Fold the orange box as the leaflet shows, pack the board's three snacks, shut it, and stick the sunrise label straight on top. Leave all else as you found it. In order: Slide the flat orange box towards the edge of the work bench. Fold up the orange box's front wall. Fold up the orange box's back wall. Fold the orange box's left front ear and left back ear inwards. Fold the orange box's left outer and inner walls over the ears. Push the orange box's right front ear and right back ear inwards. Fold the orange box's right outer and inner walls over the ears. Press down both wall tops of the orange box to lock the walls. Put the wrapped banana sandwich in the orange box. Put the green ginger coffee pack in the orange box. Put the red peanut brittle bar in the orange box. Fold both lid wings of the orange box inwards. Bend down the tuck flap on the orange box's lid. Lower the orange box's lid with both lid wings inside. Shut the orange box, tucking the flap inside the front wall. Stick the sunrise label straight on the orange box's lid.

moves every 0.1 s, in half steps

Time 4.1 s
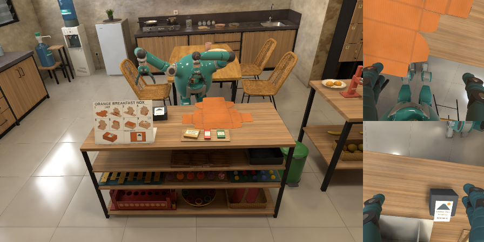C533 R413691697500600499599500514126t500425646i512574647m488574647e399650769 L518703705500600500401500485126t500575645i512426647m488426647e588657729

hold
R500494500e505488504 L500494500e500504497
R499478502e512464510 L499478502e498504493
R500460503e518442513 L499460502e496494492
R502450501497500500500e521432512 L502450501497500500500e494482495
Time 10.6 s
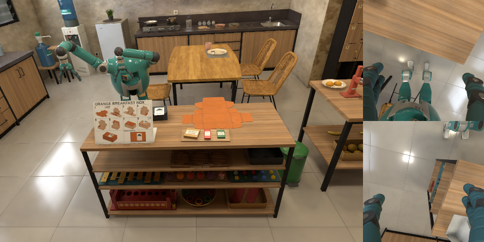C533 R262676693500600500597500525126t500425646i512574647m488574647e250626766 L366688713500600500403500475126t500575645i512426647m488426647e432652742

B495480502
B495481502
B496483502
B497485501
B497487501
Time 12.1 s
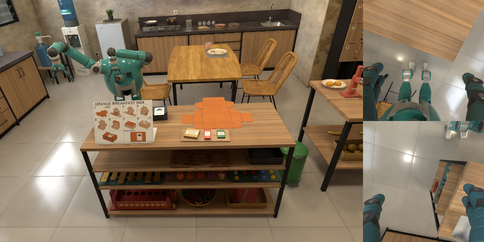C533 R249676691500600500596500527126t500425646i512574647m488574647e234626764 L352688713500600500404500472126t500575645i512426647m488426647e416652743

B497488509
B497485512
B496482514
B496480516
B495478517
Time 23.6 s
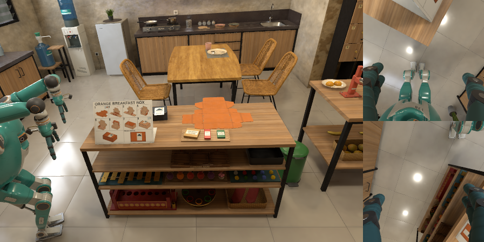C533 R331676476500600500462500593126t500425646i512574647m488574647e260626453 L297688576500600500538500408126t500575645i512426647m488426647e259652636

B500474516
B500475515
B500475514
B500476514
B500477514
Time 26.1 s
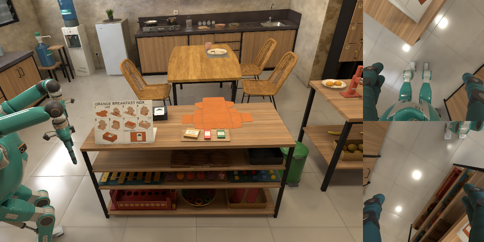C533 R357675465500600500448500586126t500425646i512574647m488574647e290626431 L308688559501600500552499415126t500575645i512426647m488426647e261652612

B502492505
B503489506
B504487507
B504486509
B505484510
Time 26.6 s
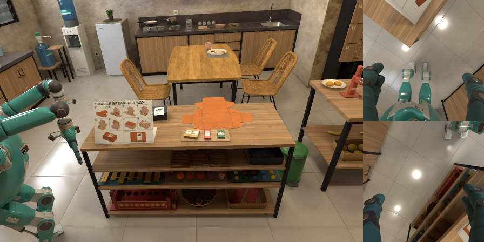C533 R363676464500600500446500584126t500425646i512574647m488574647e297626429 L312688557500600500555500416126t500575645i512426647m488426647e263652609

B506481511
B506478513
B507476514
B508475515
B508473516
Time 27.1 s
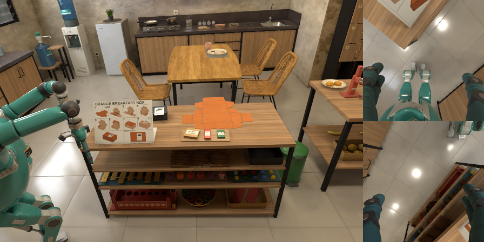C533 R376676464500600500441500581126t500425646i512574647m488574647e311626425 L319688553501600500559500419126t500575645i512426647m488426647e268652603

B508472518
B509470519
B510468519
B510467520
B511466521
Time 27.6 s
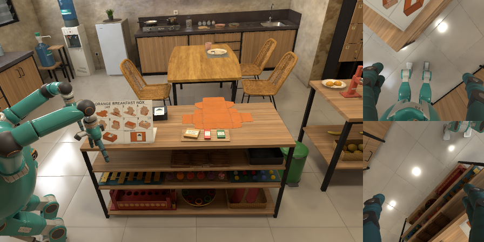C533 R392676464500600500436500577126t500425646i512574647m488574647e330626421 L329688550501600500565500424126t500575645i512426647m488426647e274652596

B511464522
B511463522
B511462522
B512462523
B512461524
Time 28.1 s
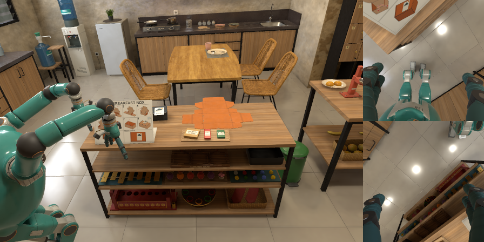C533 R410676466500600501430500571126t500425646i512574647m488574647e354626418 L341688546501600500571500429126t500575645i512426647m488426647e283652587

B512461524
B512461524
B513461524
B513461524
B512461524
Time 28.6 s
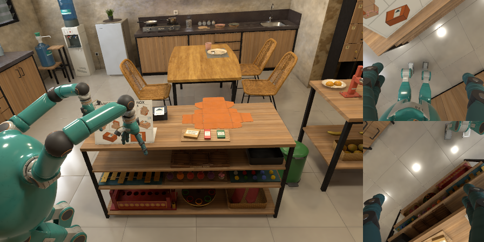C533 R433676471500600500423500564126t500425646i512574647m488574647e379626417 L356688544501600500577500437126t500575645i512426647m488426647e293652579

B511461523
B511461523
B512462523
B512463522
B511464522
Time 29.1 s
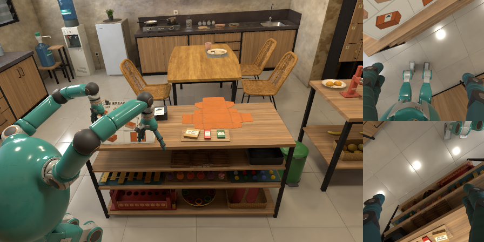C533 R453676477500600500418500557126t500425646i512574647m488574647e404626418 L369688543501600500583500444126t500575645i512426647m488426647e304652572

B511466521
B510467520
B510468519
B509469519
B509471518
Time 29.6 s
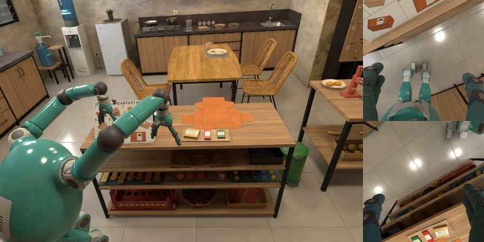C533 R469676483500600501414500550126t500425646i512574647m488574647e425626422 L381688542500600500587500450126t500575645i512426647m488426647e313652567

B508472517
B508474515
B507476514
B506479513
B506481512
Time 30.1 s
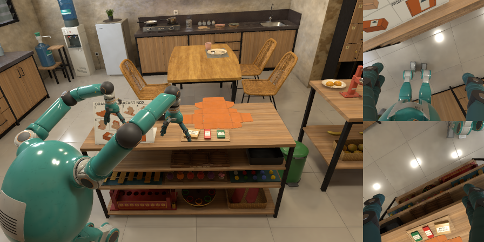C533 R480676489500600501411500546126t500425646i512574647m488574647e441626425 L389688543500600500589500455126t500575645i512426647m488426647e321652564

B505483511
B505485509
B504487508
B503489506
B502492505
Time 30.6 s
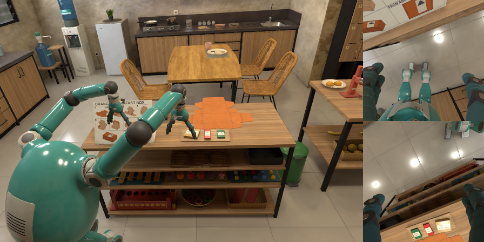C533 R487676492500600501410500543126t500425646i512574647m488574647e450626427 L394688543500600500591500458126t500575645i512426647m488426647e325652562

B502494503
B501497502
hold
B500499501
B501497501
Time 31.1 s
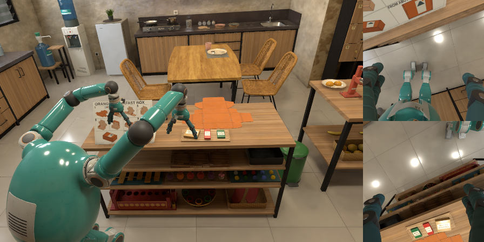C533 R487675493500600501409500542126t500425646i512574647m488574647e451626428 L394688544501600500591500459126t500575645i512426647m488426647e326652562

B501494501
B501492502
B502491502
B503490503
B503488503
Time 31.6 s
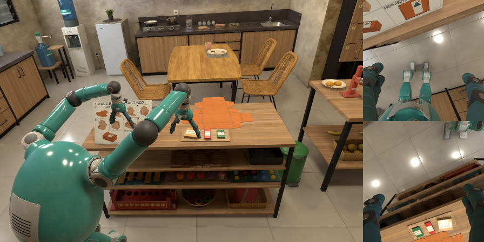C533 R492675493500600501409500541126t500425646i512574647m488574647e456626428 L398688543501600500591500459126t500575645i512426647m488426647e329652561

B503486504
B504484504
B505482505
B505481505
B505480505
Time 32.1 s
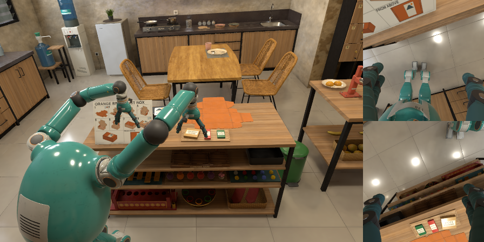C533 R500676494500600501408500540126t500425646i512574647m488574647e465626428 L406688542501600500592500461126t500575645i512426647m488426647e337652559

B505478506
B505476507
B506474507
B507473507
B507472507
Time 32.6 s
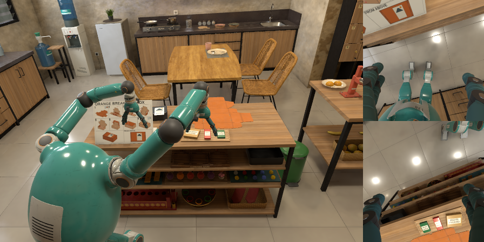C533 R514676496500600501407500537126t500425646i512574647m488574647e479626428 L418688541501600500593500463126t500575645i512426647m488426647e348652556

B507471507
B507470508
B508468509
B508467509
B508466509
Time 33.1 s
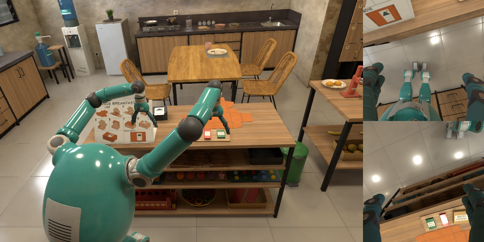C533 R530676498500600501406500534126t500425646i512574647m488574647e497626430 L433688541500600500594500466126t500575645i512426647m488426647e361652553

B509465509
B509464509
B509464510
B509463510
B509462510
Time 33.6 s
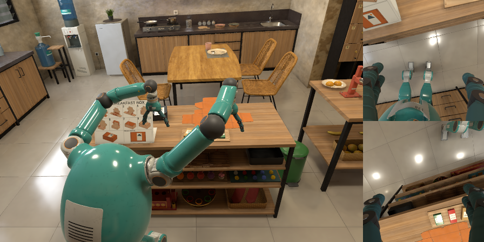C533 R546676501500600501405500531126t500425646i512574647m488574647e518626432 L448688540501600500595500469126t500575645i512426647m488426647e378652550

B510461510
B510461510
B510461511
B510460511
B510460511
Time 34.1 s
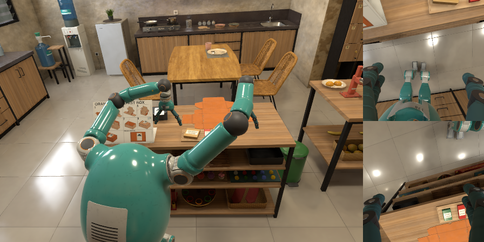C533 R568675506500600501404500527126t500425646i512574647m488574647e540626435 L468688541501600500596500474126t500575645i512426647m488426647e396652548

B509460510
B510460510
B510460511
B510460511
B510460511
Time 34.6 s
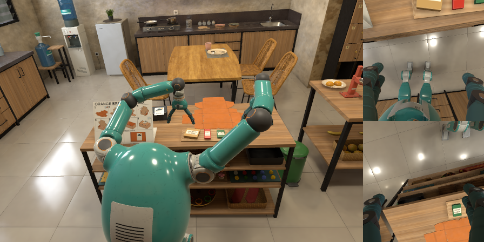C533 R588676511500600501403500523126t500425646i512574647m488574647e563626439 L486688542500600500597500478126t500575645i512426647m488426647e414652546

B510460510
B510460510
B509461510
B509462511
B509462510
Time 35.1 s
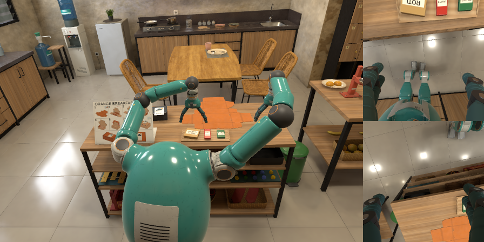C533 R607676517500600501402500519126t500425646i512574647m488574647e586626444 L504688543500600500598500482126t500575645i512426647m488426647e432652545

B509463510
B509463510
B509464509
B509465509
B508467509
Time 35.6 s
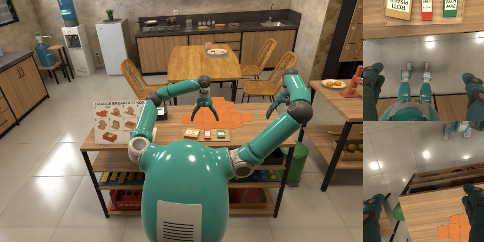C533 R625676523500600501401500516126t500425646i512574647m488574647e606626450 L521688546500600500599500485126t500575645i512426647m488426647e449652544

B508468509
B508468508
B508469508
B507471508
B507472508
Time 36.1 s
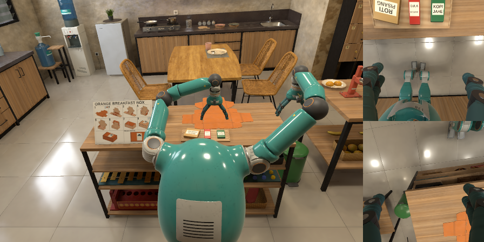C533 R639676529500600500401500512126t500425646i512574647m488574647e623626455 L535688548500600500599500488126t500575645i512426647m488426647e463652545

B506474507
B506475506
B506476506
B505478506
B505480506
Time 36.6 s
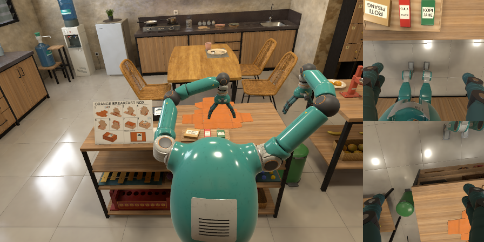C533 R651676533500600500401500510126t500425646i512574647m488574647e637626459 L546688551500600500600500491126t500575645i512426647m488426647e474652545

B505481505
B504483504
B503485504
B503486504
B503488503
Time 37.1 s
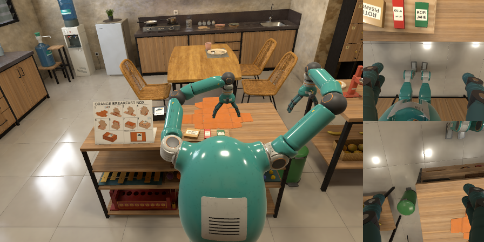C533 R658676536500600501400500508126t500425646i512574647m488574647e646626463 L553688552500600500600500492126t500575645i512426647m488426647e482652545

B503490503
B502491502
B501493502
B501495501
hold
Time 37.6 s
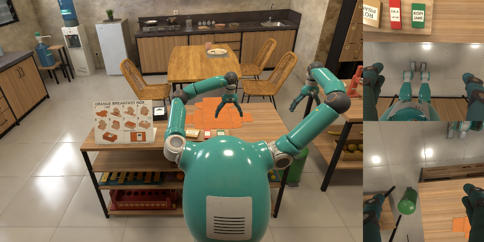C533 R661676538500600501400500508126t500425646i512574647m488574647e650626464 L556688553500600500600500493126t500575645i512426647m488426647e486652546

hold
hold
hold
hold
hold
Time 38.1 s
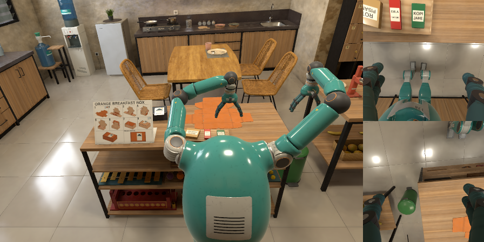C533 R661676538500600500400500508126t500425646i512574647m488574647e650626464 L556688553500600500600500493126t500575645i512426647m488426647e486652546

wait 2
B501499500
B502495501
B505490501
B508484502
B510479503
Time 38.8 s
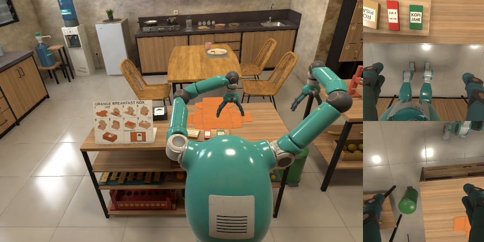C533 R664675539500600501400500508126t500425646i512574647m488574647e654626466 L559687554501600500600499493126t500575645i512426647m488426647e490652547

B512474504
B514471504
B516468504
B517466504
B518465505
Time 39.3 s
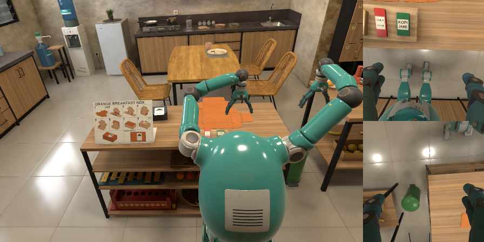C533 R680675549500600501400500506126t500425646i512574647m488574647e671626475 L575688562501600500600500495126t500575645i512426647m488426647e505652553

B518464505
B517465505
B516466505
B516468504
B514471504
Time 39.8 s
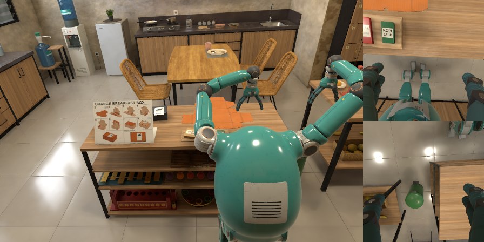C533 R698676559500600501400500504126t500425646i512574647m488574647e690626485 L593688570500600500600500497126t500575645i512426647m488426647e523652561

B512474503
B511479503
B509484502
B506489502
B502494501
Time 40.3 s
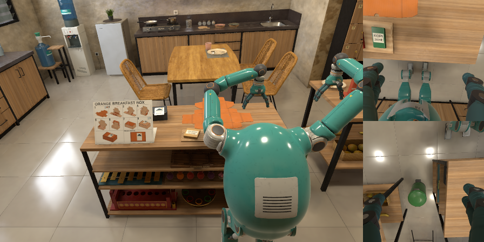C533 R708676566500600500400500503126t500425646i512574647m488574647e701626491 L603688576500600500600500498126t500575645i512426647m488426647e533652565

hold
hold
hold
hold
hold
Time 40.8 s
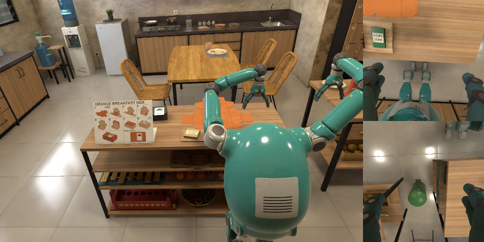C533 R708676565500600500400500503126t500425646i512574647m488574647e701626491 L603688575500600500600500498126t500575645i512426647m488426647e533652565

hold
hold
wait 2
Lt500505498i500495498m500495498
Lt500514492i500486493m500486493
Lt500522484i500477486m500477486
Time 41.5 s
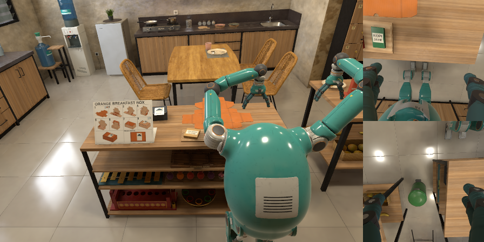C533 R708676566500600500400500503126t500425646i512574647m488574647e701626491 L603688575500600500600500498126t500577645i512424646m488424646e533652565

Lt500522482i500476484m500476484
hold
hold
Li500497497m500497497
hold
hold
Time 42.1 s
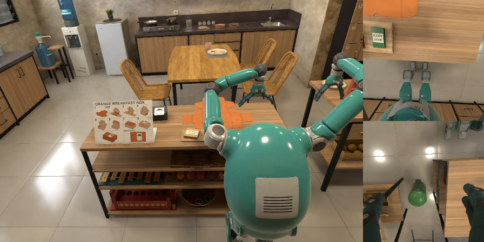C533 R708676566500600500400500503126t500425646i512574647m488574647e701626491 L603688575500600500600500498126t500601626i512398629m488398629e533652565

Rt500495498i500505498m500505498
Rt500486491i500515492m500515492
Rt500478485i500523486m500523486
Rt500478482i500524484m500524484
hold
Ri500509493m500509493
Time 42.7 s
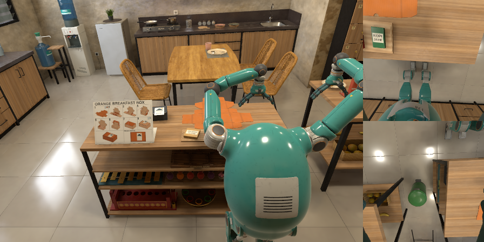C533 R708676566500600500400500503126t500401628i512599632m488599632e701626491 L603688575500600500600500498126t500601626i512398629m488398629e533652565

Rt500497497
hold
Rt500504504i500496503m500496503 L496502505498496499500t500496504i500505503m500505503
Rt500512510i500487508m500487508 L471514528495476491500t500497502i500502502m500502502e453500500
L445526553493454481500t500490508i500508506m500508506e416508501
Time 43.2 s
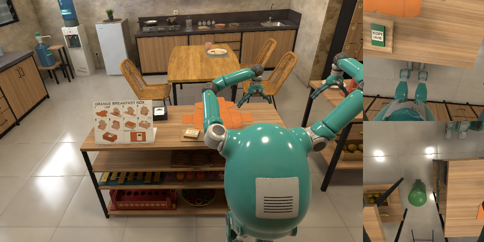C533 R709676565500600501400500503126t500402629i512598632m488598632e701626491 L601689578503600499600497505126t500599628i512401631m488401631e529652565

Rt500511509i500489506m500489506 L432530566489444475500t500498502i500502502m500502502e403524500
Rt500510508i500491506m500491506 L434532567488442474500t500491506i500509506m500509506e408540499
Rt500510507i500487508m500487508 L435530566489442475500t500502499i500500499m500500499e413538493
Rt500512507i500489507m500489507 L436532564489442478500t500496503i500501501m500501501e416540488
Rt500512505i500488506m500488506e500498500 L436528564491442477500t500504497i500497497m500497497e425544484
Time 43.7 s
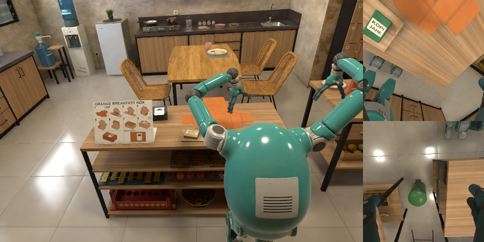C533 R708676566500600501400500503126t500421643i512579644m488579644e701626491 L581698598530595498575478562126t500593633i512405634m488405634e504661564

Ri500489504m500489504 L434532564489444475500t500503498i500498498m500498498
Rt500506501i500490502m500490502 L434532564489444475500
Rt500503501i500493501m500493501 L435534563488442477500
Rt500503500i500494500m500494500 L436532564488442477500
Rt500504500i500495500m500495500 L436532564491444477500
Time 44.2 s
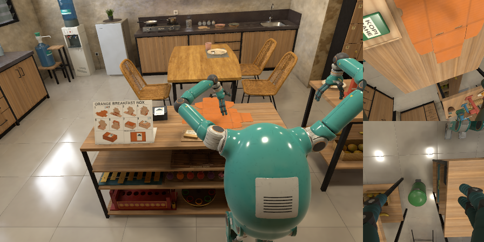C533 R708676566500600501400500503119t500430645i512566647m488566647e701626491 L564707616549587510526475593126t500597630i512404633m488404633e487672558

L438532563491444477500
Rt500504500 L435532563489442475500
L438532563489442475500
Rt500505502i500495501m500495501 L438532563489442478500
Rt500502500i500499500m500499500 L438532563489444478500
